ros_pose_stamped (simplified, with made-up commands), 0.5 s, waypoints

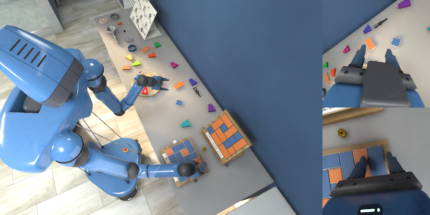R 717 -152 862, 48 26 -84, 47 -88 0, 59. L 482 408 1013, 71 34 -62, -3 -86 -50, 59. Base. Camera 514 -481 2178, -4 51 -86, 100 5 -2
right_pose: {position: {x: 0.7174, y: -0.1517, z: 0.8618}, orientation: {x: -0.929, y: -0.234, z: -0.278, w: 0.068}}
right_gripper: {position: 0.0593}
left_pose: {position: {x: 0.4820, y: 0.4079, z: 1.0132}, orientation: {x: -0.894, y: 0.114, z: -0.365, w: 0.234}}
left_gripper: {position: 0.0592}
base: {forward: 0.0000, left: 0.0000, turn_left: 0.000}

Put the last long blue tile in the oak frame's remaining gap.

right_pose: {position: {x: 0.7053, y: -0.1523, z: 0.9191}, orientation: {x: -0.929, y: -0.234, z: -0.277, w: 0.068}}
right_gripper: {position: 0.0940}
left_pose: {position: {x: 0.4819, y: 0.4080, z: 1.0132}, orientation: {x: -0.894, y: 0.114, z: -0.365, w: 0.234}}
base: {forward: 0.0000, left: 0.0001, turn_left: 0.000}
